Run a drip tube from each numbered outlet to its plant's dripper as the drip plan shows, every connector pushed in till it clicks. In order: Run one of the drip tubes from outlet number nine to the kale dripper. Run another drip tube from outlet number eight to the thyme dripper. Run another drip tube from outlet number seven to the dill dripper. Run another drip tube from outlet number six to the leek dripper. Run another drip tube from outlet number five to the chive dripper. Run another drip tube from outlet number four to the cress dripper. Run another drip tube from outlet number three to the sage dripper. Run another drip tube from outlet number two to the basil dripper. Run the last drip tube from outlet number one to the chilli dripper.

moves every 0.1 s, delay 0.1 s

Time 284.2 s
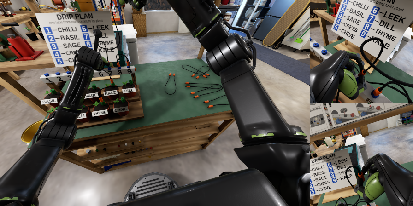C548 R469513391424559526526490596002t519533607i519556608m507545563r490543556l478542551e552533321 L434575390532567566590499457000t516466606i525445608m507456567r491460559l479460553e417587289

Lt501506501i494490500m500500506r500500506l500501505
Lt501507501i497491500m500500505
Lt500504501i498494501r500500502
Lt500501500i499499500r500500502l500500501
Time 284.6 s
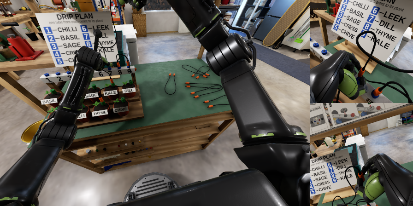C548 R469513391424559526526490596002t519533607i519556608m507545563r490543556l478542551e552533321 L434575390532567566590499457011t517472607i518434608m507457574r490460565l478461558e417587289

Rt499507497
hold
hold
hold
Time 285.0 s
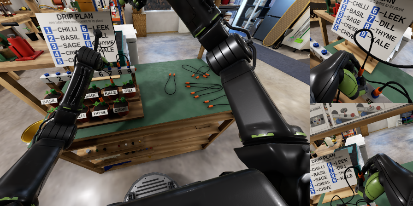C548 R469513391424559526526490596002t519533607i519556608m507545563r490543556l478542551e552533321 L434575390532567566590499457012t517472606i517434608m507457575r490460566l478461559e417587289

hold
L498497500494499500500t500495500i500505500
L497495501488499499500
L498494501491500499500i500505500
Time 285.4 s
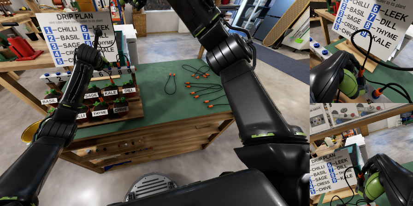C548 R469513391424559526526490596002t518533607i519556608m507545563r490543556l478542551e552533321 L433575391532571562591496458008t517470607i518437608m507457575r490460566l478461559e417585290

Lt500498500i500505500
Li500505500
Lt500498500i501505500
Lt500500499i500502499m500500499r500500499
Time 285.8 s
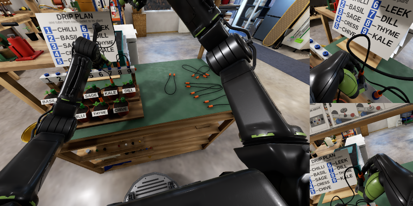C548 R469513391424559526526490596002t518533607i519556608m507545563r490543556l478542551e552533321 L433574391533574558590493458003t517467607i518442608m507457575r490460566l478461559e418581292

Lt501497497i501503497m500500497r500500497l501499498
Lt501493496i501506496
Lm500500497r500500497l501499497
Rt499507496i502491495 Lt501493497i502508496m500500497r500500497
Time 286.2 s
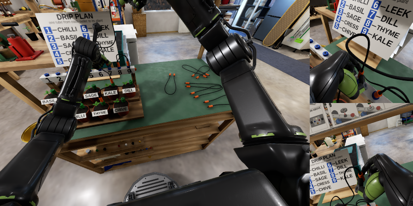C548 R469513391424559526526490596002t518533607i519556608m507545563r490543556l478542551e552533321 L433574391533574558590493458002t518466606i518443608m507457572r490460564l479460557e418581292

Lm500500497l500500498
Li501508496m500500497r499500497l500500498
Lm500500497l500500498
Lm500500497r500500497l500499498
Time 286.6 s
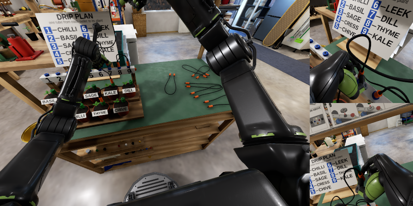C548 R469513391424559526526490596001t517534606i519556608m507545563r490543556l478542551e552533321 L433574391533574558590493458001t518466606i519443608m507456568r490460560l479460554e418581292

hold
Lm500500497r500499498l500499498
L502498498502500500500
L504496496507501501500
L504497494511501502500m500499499r500499499l500499499
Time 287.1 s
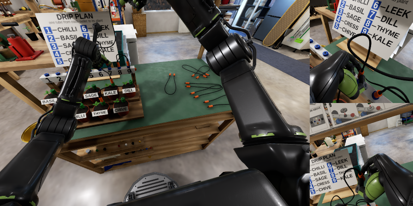C548 R469513391424559526526490596001t517534606i519556608m507545563r490543556l478542551e552533321 L433574390533574559590494458001t518466606i518443608m507456564r490459557l478459552e418582292

L504499494511501502500
L504501496508501501500
L502503498r499499499e496506495
L501504499e497502498
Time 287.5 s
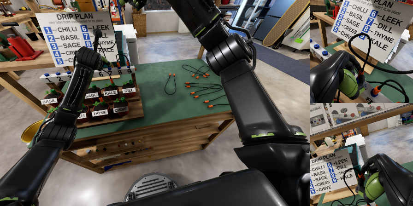C548 R469513391424559526526490596001t517534606i519556608m507545563r490543556l478542551e552533321 L435574389532565569590502456002t518466606i518443608m507455563r490458557l478458551e416588288

L500503499
L500504499500500500500
L500504499
L500504499500500500500
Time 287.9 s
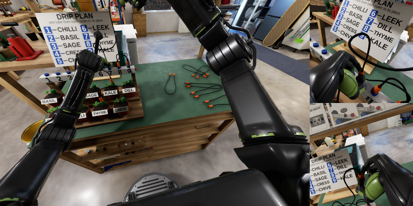C548 R469513391424559526526490596001t517534606i519556608m507545563r490543556l478542551e552533321 L435575389532564569590503456002t518466606i518443608m507455563r489457556l478458551e415589287

L500504499
hold
Rt501506497
hold
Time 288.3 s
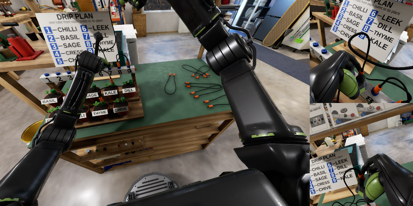C548 R469513391424559526526490596001t517534606i519556608m507545563r490543556l478542551e552533321 L435575389532564570590503456002t519466606i518443608m507455563r489457556l478458551e415589287

Lt500488494i502513493m500500501r500500501l501501501
Lt501481489i504519488
L500503499500500501500t502479487i503520486
L499504500501500502500t502478487m500500499r500499499
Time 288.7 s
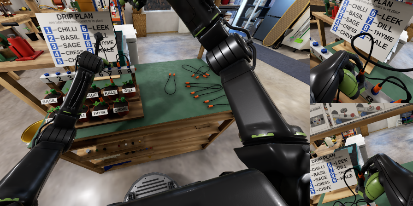C548 R469513391424559526526490596002t517534606i519556608m507545563r490543556l478542551e551533321 L435576389533564569590503455001t519466606i522444607m507455564r490458557l478459552e415590287

L499507499501500503500i503520485l500500499
L500508498501499504500
L500509497501499505500
L500510498501500504500
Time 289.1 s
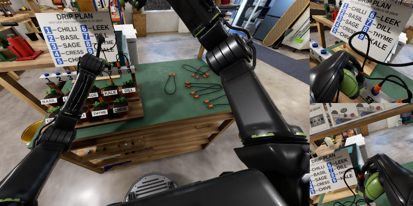C548 R469513391424559526526490596002t517534606i519556608m507545563r490543556l478542551e551533321 L435576390529563571589508456000t519465605i519444608m507455563r490457556l478459551e415591286

L499512499500500504500
L499513498500500504500
L499513498500500504500
L499510499
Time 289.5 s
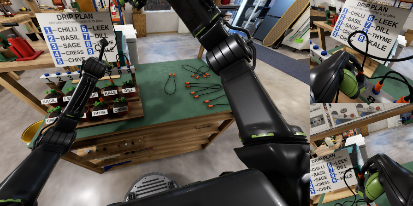C548 R469513391424559526526490596002t517534606i519556608m507545563r490543556l478542551e551533322 L435577390526563573589515456000t520465605i519444608m507455563r490457556l478459551e414592285

hold
hold
hold
hold
L500499499500500500500
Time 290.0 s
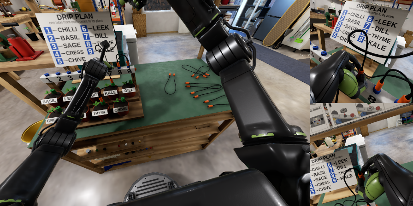C548 R469513391424559526526490596002t517534606i519556608m507545563r490543556l478542551e551533322 L435578390525563574588517456000t520464605i519444608m507455563r490457556l478459551e414592285

hold
hold
hold
L500498498
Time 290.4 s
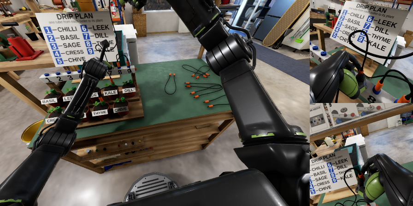C548 R469513391424559526526490596002t517534606i519556608m507545563r490543556l478542551e551533321 L435577390525563574588517456000t520464605i519444608m507455563r490457556l478459551e415592285

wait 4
Lt501481489i504519487m500500501l500500501
Lt500490495i502510493m500501504r500502503l501501502
Lt498501500i499497498m500501509r500502507l501501504
L501499499t498507501i499491500m499501509r500502508l501502507
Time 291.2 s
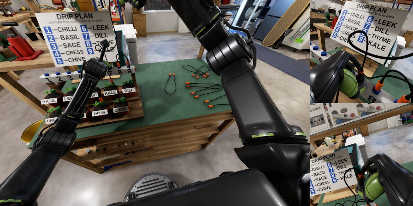C548 R469513391424559526526490596002t517534606i519556608m507545563r490543556l478542551e552533321 L435577389525563574588517456000t520465606i520443608m507456566r490458558l478459552e415592285

Lt497508501i497491500m499500506
Lm500500503r500501503
Lt500502500i499498500r500500502l500500502
Lt500499500
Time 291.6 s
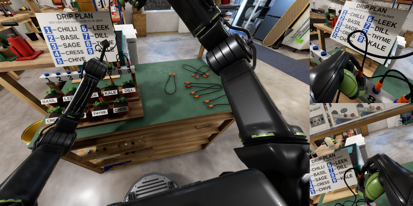C548 R469513391424559526526490596002t517534606i519556608m507545563r490543556l478542551e552533321 L435577390525563574588517456012t517473606i517434608m506457574r490460566l479461559e415592285

Li500501500
Rt502506498i501491494 Lt500499500
hold
L500499499
L498501495499500500500
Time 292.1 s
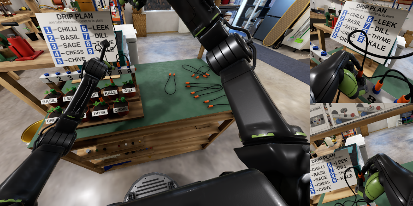C548 R469513391424559526526490596002t519533607i519556608m507545563r490543556l478542551e552533321 L435577390525563574588517456011t517472606i517434608m506457574r490459566l478461560e415592285

L494505488498499500500
L490501479
L485488469
L484475464
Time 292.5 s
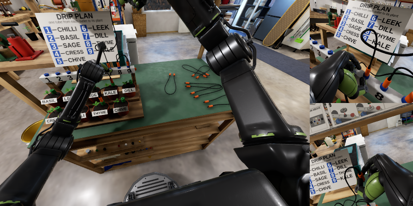C548 R469513391424559526526490596002t519533607i519556608m507545563r490543556l478542551e552533321 L432578383524564573589516457011t517472606i517434608m506457574r490459566l479461560e412594282

L484467464e479492492
L483464466498500499500e481486496
L480463468496499497500e484481500
L478463470494498496500
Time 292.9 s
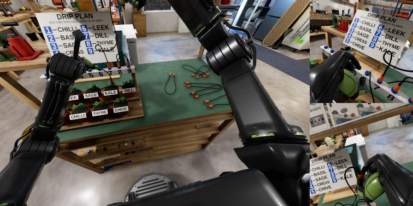C548 R469513391424559526526490596002t519533607i519556608m507545563r490543556l478542551e552533321 L424564368525565572589514457011t517472606i517434608m506457574r490459566l479461560e403592279

Rt500507497 L476464470493497496500
L476464469493497495500
L475464469493497495500
L481471476494497496500
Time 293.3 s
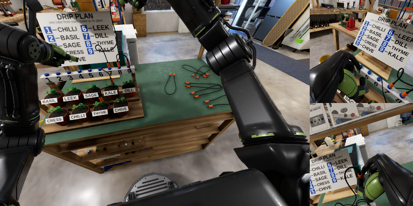C548 R469513391424559526526490596002t519533607i519556608m507545563r490543556l478542551e552533321 L412547353527570566592502460011t517472606i517434608m506457574r490459566l479461560e397579280

L491484487
hold
L501499500
hold
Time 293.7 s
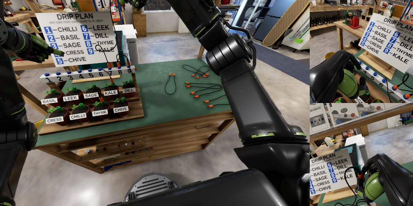C548 R469513391424559526526490596002t519533607i519556608m507545563r490543556l478542551e552533321 L409543350527571565592499462011t517472606i517434608m506457574r490459566l479461560e396576281

R502508494500502501500
R503526486500506501500
R505541481500508501500
R506545479500509501500
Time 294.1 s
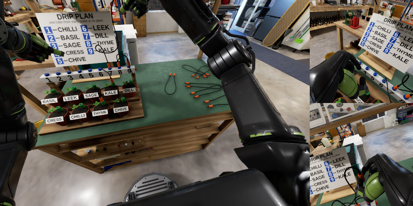C548 R470521388425558531532490594002t519533607i519556608m507545563r490543556l478542551e555537322 L409543350527571565592499462011t517472606i517434608m506457574r490459566l479461560e396575281

R505546479499509501500t499507497e515525502
R504546478499509500500
R504546478500509500500
R504546479500509501500
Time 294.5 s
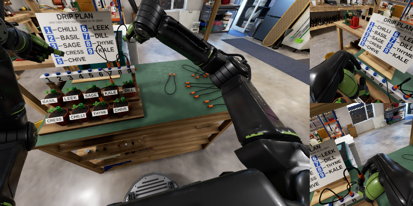C548 R472541379429558541544491589002t518533607i519556608m507545563r490543556l478542551e561548323 L409543350527571565592500462011t517472606i517434608m506457574r490459566l479461560e396575281

R504546479499509501500e501524500
R504545479499508500500e500522499 Le498498499
R503547481499508500500e497526498
R499546487500506501500e494526497 L501498499500500500500
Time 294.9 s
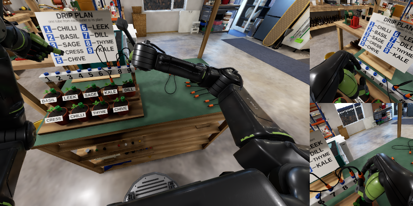C548 R473561370435557550556492583002t518533607i519556608m507545563r490543556l478542551e562559323 L409543351527571565592500462011t517472606i517434608m506457574r490459566l479461560e395575281

R496547494500504500500e495525497
R495537501e495520497
R496525503e496512498
R498511502
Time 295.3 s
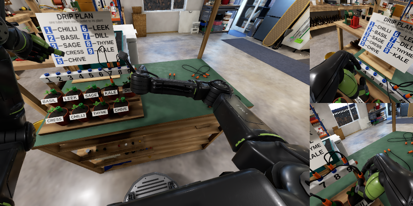C548 R471580369437557553560492580002t518533607i519556608m507545563r490543556l478542551e560570322 L409543351527572564592499462011t517472606i517434608m506457574r490459566l479461560e395575281

hold
hold
hold
R492505507
R484510515
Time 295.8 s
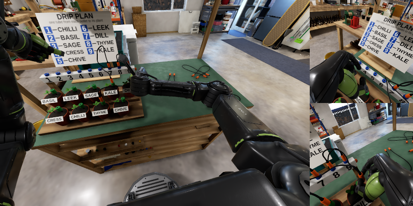C548 R471582370437557553560492580002t518533607i519556608m507545563r490543556l478542551e558571322 L409543351527572564592499462011t517472606i517434608m506457574r490459566l479461560e395575281

R488509511
R497505503
R501503499
R502503498
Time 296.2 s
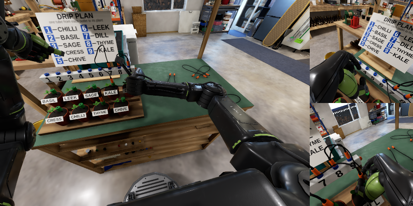C548 R466585374437557553560492580002t518533607i519556608m507545563r490543556l478542551e556573322 L409543351527572564592499462011t517472606i517434608m506457574r490459566l479461560e396575281

R502503499
R501504499
hold
hold
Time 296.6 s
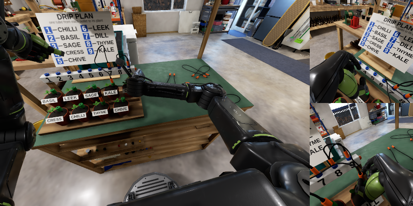C548 R466587374437557553560492580002t518533607i519556608m507545563r490543556l478542551e556574322 L409543351527572564592499462011t517472606i517434608m506457574r490459566l479461560e395575281

hold
Rt500512494i503487492m500500501r500499501l500500501
Rt501519488i504481486
R501504499501500499500t502521487i505480485
R501506499502500498500i505479485m500500499r500501500
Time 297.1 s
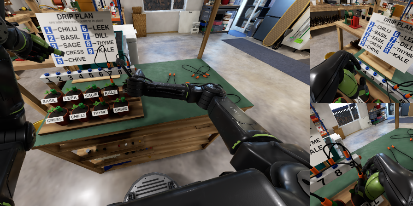C548 R466587374437557553560492580001t518534606i519556608m507545564r490542556l478542551e556574322 L409543351527572564592499462011t517472606i517434608m506457574r490459566l479461560e395575281

R501507499503500497500t501521488r500501499l500500499
R501508499503500496500
R502509499503500496500
R502510499503500496500
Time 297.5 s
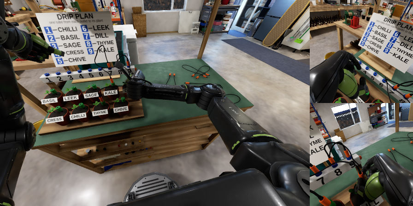C548 R466588374439556556559486579001t519534606i519556608m507545563r490543556l478542551e555574322 L409543351527572564592499462011t517472606i517434608m506457574r490459566l479461560e395575281

R502512499503501496500
R502513499503501497500
R502511499501500498500e500500500
R502508499e500499500
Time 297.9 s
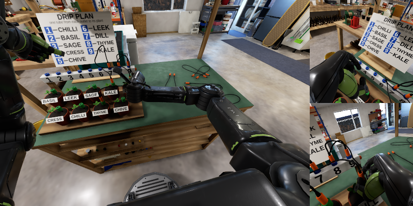C548 R466589375442555560559478578000t521535606i519556607m507545563r490543556l478542551e554575322 L409543351527572564592499462011t517472606i517434608m506457574r490459566l479461560e395575281

hold
hold
R501499500500500500500t498519488i505478484
hold
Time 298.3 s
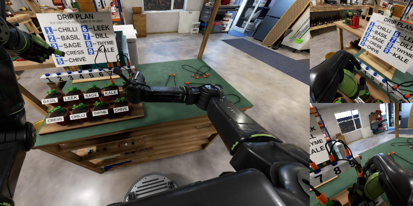C548 R466589375442556559559478578000t521535606i519556608m507545563r490543556l478542551e554574322 L409544351527572564592499462011t517472606i517434608m506457574r490459566l479461560e395575281

hold
hold
R501499499
hold
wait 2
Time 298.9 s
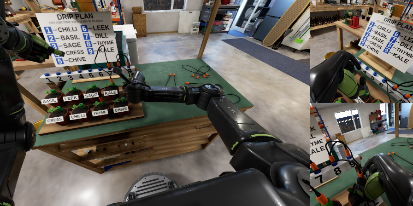C548 R466589374442556559559478578001t520534606i519555608m507545563r490543556l478542551e554574321 L409544351527572564592499462011t517472606i517434608m506457574r490459566l479461560e395575281

Rt499519489i504480485
Rt498510496i502489494
Rt500499500i500499500
Rt500497500i499502500
Rt500495501i498503499
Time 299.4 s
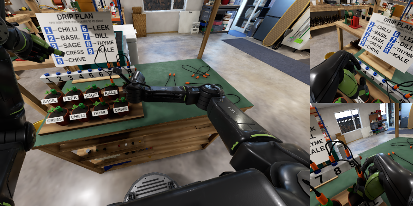C548 R466589374442556559559478578003t520533606i519557609m507545563r490543556l478542551e554574322 L409543351527572564592499462011t517472606i517434608m506457574r490459566l479461560e395575281

Rt499493500i499509499m500499503r500498502l501499502
Rt498494500i498509499m500499507r500499504l500499503
Rt498499500i499505500m500499508r500497504l501497504
Rt498502500m499500506r500499505l501499505
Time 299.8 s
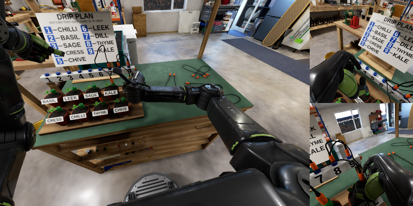C548 R466589374442556559559478578014t519526606i518566607m507543568r490542559l478540553e554574321 L409544351527572564592499462011t517472606i517434608m506457574r490459566l479461560e395575281

Rm499500504
Rm500500503r500500504l500500503
Rm500500502r500500502
Rr500500502l500500502
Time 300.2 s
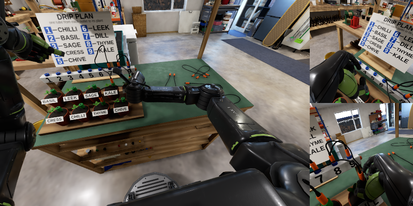C548 R466589374442556559559478578011t517528606i518566608m506543573r490540564l478539558e554574321 L409544351527572564592499462011t517472606i517434608m506457574r490459566l479461560e395575281

R505501496r500500502
R512504490499500499500
R520499484
R527487479500500500500
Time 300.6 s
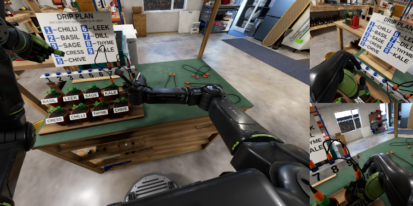C548 R471590370442557559558478578011t517528606i518566608m506543574r490540566l478539559e559575321 L409544351527572564592499462011t517472606i517434608m506457574r490459566l479461560e395575281

R531475477e526489500
R531468479e525484500
R532465486498501500500e526482499
R536466495496502500500e528481497
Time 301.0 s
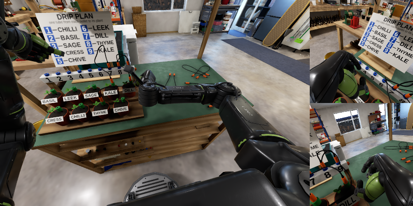C548 R482580362442557559559479578011t517528606i518566608m506543574r490540566l478539559e567572321 L409543351527572564592499462011t517472606i517434608m506457574r490459566l479461560e395575281

R539469503495503500500e531482495
R540471509494503500500e531483493
R540471512494503500500e531483491
R540472512494503500500e530483489
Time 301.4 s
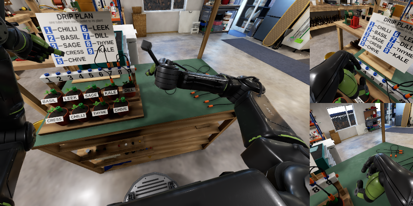C548 R499566364445561557562485577011t517528606i518566608m506543574r490540566l478539559e580563318 L409543351527572564592499462011t517472606i517434608m506457574r490459566l479461560e395575281

R540472513494503500500
R540473513494503500500
R541473513494504500500
R540472512494504500500
